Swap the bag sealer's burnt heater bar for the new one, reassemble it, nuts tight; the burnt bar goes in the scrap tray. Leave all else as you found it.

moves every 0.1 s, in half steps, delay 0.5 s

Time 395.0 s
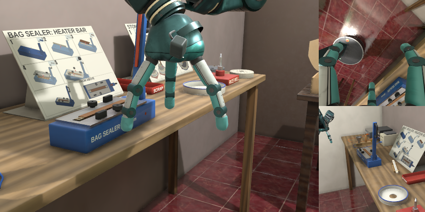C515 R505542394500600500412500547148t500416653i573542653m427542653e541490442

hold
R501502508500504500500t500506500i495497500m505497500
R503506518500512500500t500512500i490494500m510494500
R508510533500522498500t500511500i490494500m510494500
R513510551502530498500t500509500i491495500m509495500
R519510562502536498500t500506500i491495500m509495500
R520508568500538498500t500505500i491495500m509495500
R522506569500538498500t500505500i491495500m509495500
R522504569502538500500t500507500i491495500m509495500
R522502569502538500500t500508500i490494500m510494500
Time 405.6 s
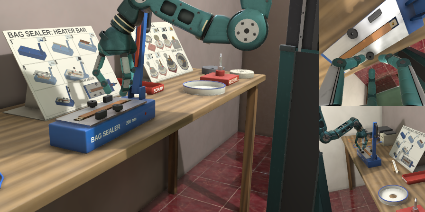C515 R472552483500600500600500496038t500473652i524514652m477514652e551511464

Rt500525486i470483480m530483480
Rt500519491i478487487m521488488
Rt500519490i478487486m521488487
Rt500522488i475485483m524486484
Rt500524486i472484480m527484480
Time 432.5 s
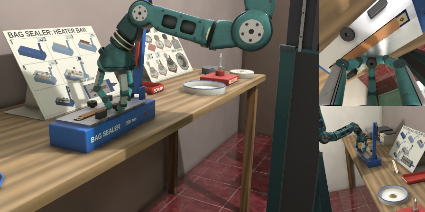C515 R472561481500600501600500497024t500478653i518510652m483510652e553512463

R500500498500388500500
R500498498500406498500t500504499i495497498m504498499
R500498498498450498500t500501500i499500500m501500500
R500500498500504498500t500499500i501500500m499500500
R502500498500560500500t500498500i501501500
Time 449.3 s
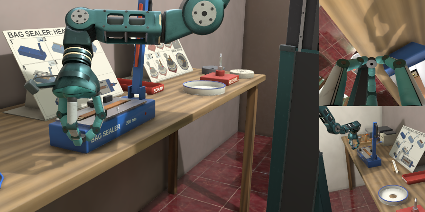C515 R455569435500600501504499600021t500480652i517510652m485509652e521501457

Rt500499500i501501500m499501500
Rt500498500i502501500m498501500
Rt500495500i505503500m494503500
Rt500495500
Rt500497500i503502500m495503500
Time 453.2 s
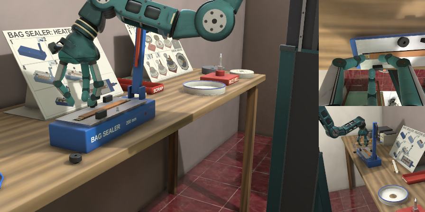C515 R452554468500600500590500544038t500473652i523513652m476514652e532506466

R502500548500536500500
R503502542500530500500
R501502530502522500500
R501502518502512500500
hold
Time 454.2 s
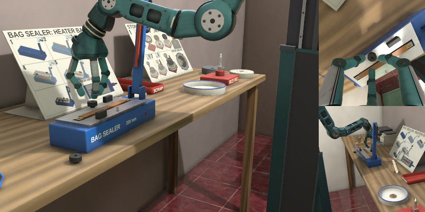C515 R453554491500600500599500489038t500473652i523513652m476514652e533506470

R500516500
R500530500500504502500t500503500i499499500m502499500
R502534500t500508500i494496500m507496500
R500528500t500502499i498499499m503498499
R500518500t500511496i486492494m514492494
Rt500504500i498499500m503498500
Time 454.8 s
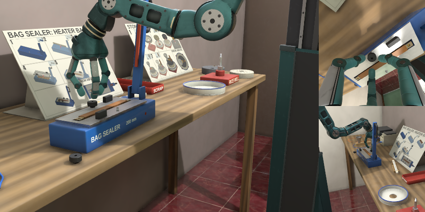C515 R453555491500600500599500488038t500473652i523513652m476514652e533506470

Rt500499502i503502502m498501502
Rt500506497i491495496m509495496
R502500500500498500500t500517490i477487486m523487485
R500500500500490500500t500520488i474485483m526485482
R500498500500476500500i476486484m524486483
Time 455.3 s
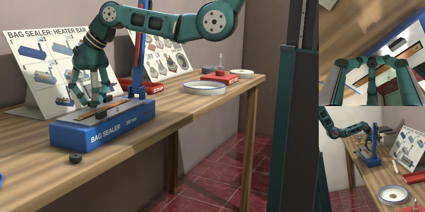C515 R453562491500600500599500486022t500480651i517510650m484509650e534507469

R500498500502442500500t500518490m523487484
R500498500500408500500t500521488i474485481m526485481
R500498500500392500500i474485482
R500498500500390500500t500522487i472484480m527484480
R500498500500390500500
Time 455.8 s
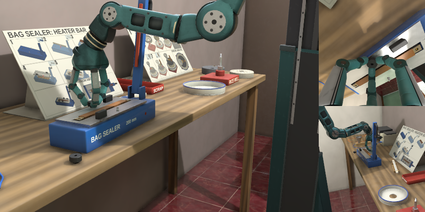C515 R453562491500600500600500491020t500482651i516510650m485509650e534507469

R500498500498388500500
R498498500500390500500
R498498500500390500500
R498498500500388498500
R498498498500396498500
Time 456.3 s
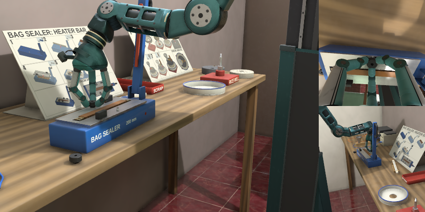C515 R453562491500600501573500569020t500482650i516509650m485509650e528503475

R500498498500434498500
hold
hold
R500498498
Rt500516491i478487486m521487486
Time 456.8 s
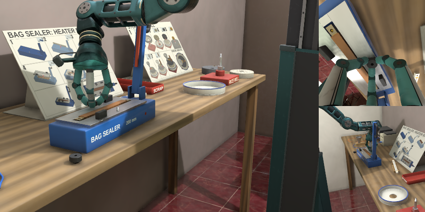C515 R453562491500600500480500598019t500482650i516509650m485509650e511491483

Rt500506497i492495496m508495496
R500498498502506502500t500499500i501500500m499500500
R500498498502510502500t500499500
R500500498500520500500t500498500i501501500m499500500
R500500500500554500500i501501500
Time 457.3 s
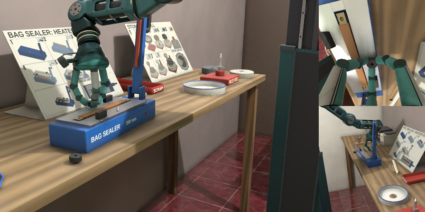C515 R453562491500600499462501592020t500482650i516509650m485509650e505485484

R500502500502590500500m500500499
R502502500502608500500
R502500500500610502500
R502500500500612502500
R500500498500612502500
R500500498500610502500
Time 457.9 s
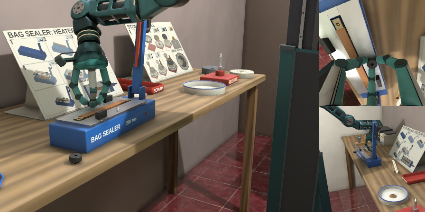C515 R453561491500600500481500598026t500479651i518511651m482511651e509489483

R500500500500610500500t500499502i501500502m499501502
R500500500500610500500t500501502i499499502m500500502
R500500500502602502500t500502501i498499501m501499501
R500500498502564502500t500504500i496497500m503498500
R500500498500518500500t500502499i496498498m503498499
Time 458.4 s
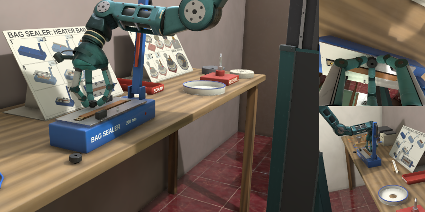C515 R453561491500600500572500569026t500479651i519511651m482510650e526502477

R500500500500462500500t500505497i493496496m506497497
R502502500502418500500
R500500500500394500500t500506498i492495497m506497498
R500500500500388500500t500507498i492495497m506496498
R500500500500386500500
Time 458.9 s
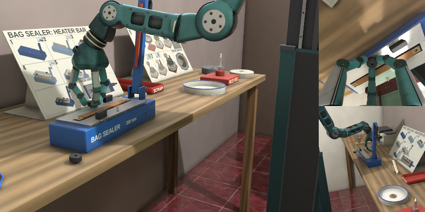C515 R453561491500600500600500492025t500479652i519511653m482510652e533507470

R500500500500384500500t500506498
R500500500498386498500m506496497
R498500500500386498500
R498500500500386500500
R498500500500390500500t500505498i493496497m506497498
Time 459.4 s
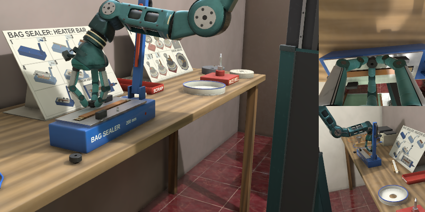C515 R453561491500600500584500554022t500481652i517510652m484509652e529504475

R500500498500426498500t500502499i497498499m503499499
R500500498500476498500t500499500i501500500m500500499
R500500500500534500500i501501500m499500500
R500502500502584500500t500498500i502501500m499501500
R500500500502608500500t500498500i502501500m499501500
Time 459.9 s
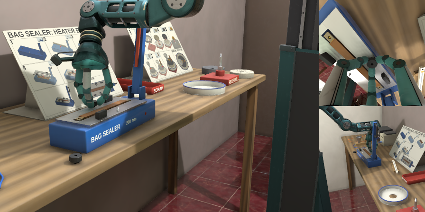C515 R453561491499600500495500600022t500481652i517510652m484509652e512492483

R500500500500614500500t500495500i504502500m496502500
R500500500500614502500
R502502500500614502500
R502500498500614502500m498501500
R502500498500614502500t500501500i498499500m501500500
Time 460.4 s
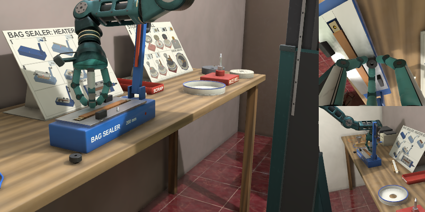C515 R453561491500600500491500600026t500479652i519511653m482511652e511491483

R500500500500612502500t500505500i495497500m504498500
R500500500502608500500
R498500498502576502500t500505500i495497500m504498500
R498500498502528502500t500500501m504498500
R500500500500472500500t500502499i496498498m502499499
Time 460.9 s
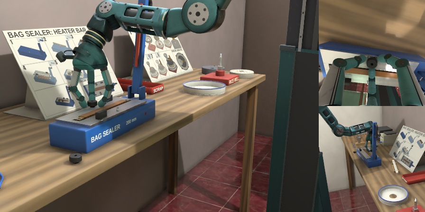C515 R453561491501600500581500558034t500474652i522513653m478513652e528503476

R502500500500424498500t500503498i494497497m503498498
R500500500500398500500t500503498i495497497m502499498
R498500500500388500500i496498498
R498500500500386500500t500504499i495497498m502499499
R498500500500386500500m503498499
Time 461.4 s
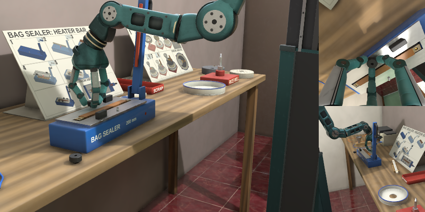C515 R453561491499600500599501488025t500479653i518511653m482510652e534507469

R500500500498386500500t500504498i494496497m504497498
R500500500498386498500t500505498i493496497m505497498
R498500498500386498500
R498498498500386500500
R500498498498416500500t500502499i497498499m502498499
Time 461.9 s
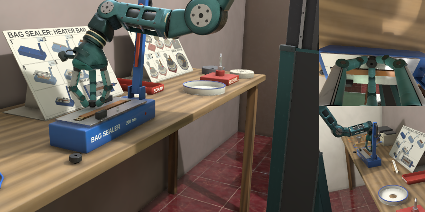C515 R453561491500600501574499568023t500480652i517510652m483510651e526502476

Rt500499500i501500500m501500500
R500500498502524500500i501501500m499500500
R500500500502576500500t500498500i502501500m499501500
R502500500500606500500t500497500i502501500m499501499
R502500500500614500500t500497500i503502500m498501499
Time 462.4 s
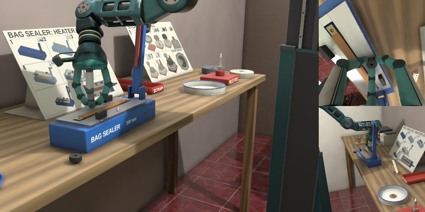C515 R453561491500600500479500598022t500480652i517510652m483510651e509489483

R500500500500614500500
R500500500500614502500t500498500i503502500m498501501
R500500498500614502500m498501501
R502502498500614502500i499500500m498501501
R502500500500614502500t500504501i496498500m503499501
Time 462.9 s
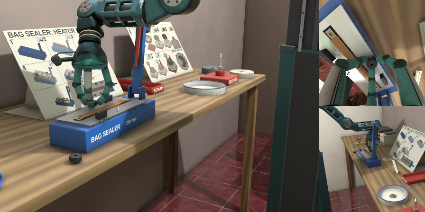C515 R453561491500600500507500600027t500478652i519511652m481511651e514493482

R502500500502610500500t500504501
R498500498502582500500t500504500i496498500
R498500498502538502500t500505500i496498500m504497500
R500500500500484500500t500504498i496498498m504498498
R502500500500432500500t500505497i493496496m507496496
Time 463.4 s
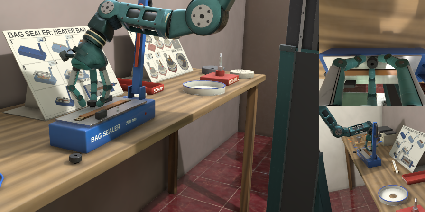C515 R453561491500600499590500544033t500475652i522513652m479512652e530504474

R502502500500402500500t500503498i495497497m503498498
R500500500500390500500t500504499
R500498500500386500500t500505499i495497498m503498499
R500500500500386500500t500505498i494496497m504497498
R498500500500384500500t500506498i493495497m505497498
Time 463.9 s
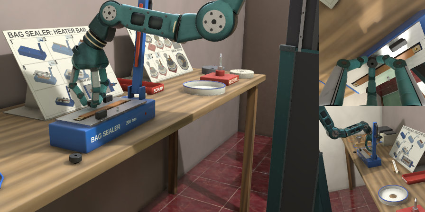C515 R453561491500600500599500489024t500480653i518511653m483510653e533506470

R498500500500386500500
R498500500500386498500t500505498
R498500500500386498500
R500498498500406498500
R500498498500450498500
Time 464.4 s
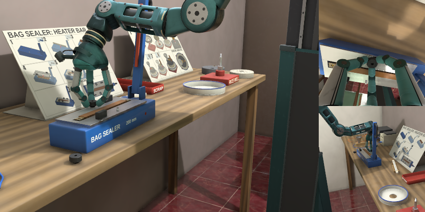C515 R453561491500600501562500579022t500481652i518510652m484509651e524501478

hold
R500500498500498500500
hold
hold
R500500498500500500500
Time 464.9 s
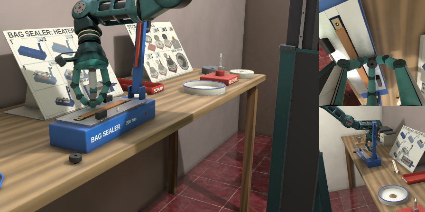C515 R453561491500600500468500595022t500481652i517510652m483510652e507487484

hold
hold
hold
R500500498502504500500t500503499i495497498m504498498
R500500498504516499500t500501500i499499500m501499500
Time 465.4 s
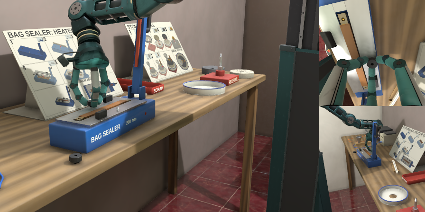C515 R453561491500600499461501592022t500481652i517510652m483510652e505485484

R498500500504552501500t500499500i501500500m499500500
R500502500502590502500t500498500i501501500m499501500
R500502500500612500500t500498500i502501500m499501500
R502500500500616500500t500498500i503502500m498501500
R500500500500614502500t500496500i504502500m497502500
R500502500502614502500t500496500
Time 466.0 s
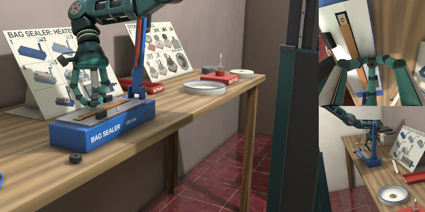C515 R453561491501600499465501594023t500481652i518510652m483510652e505486484

R500500500502614500500m498501500
R500500500500614502500t500503500i497498500m502499500
R500500500500612502500t500505500i496497500m504498500
R500500498502604502500t500505500
R498500498502566502500t500504500i495497500m504498500
